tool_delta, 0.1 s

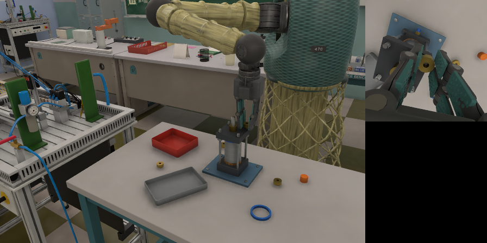R 185 427 885, 0 100 0, 89 0 -45, 21. Base. Camera 607, -2 43 90, 100 5 0

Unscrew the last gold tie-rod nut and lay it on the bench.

R500501499500501445489 B500500500
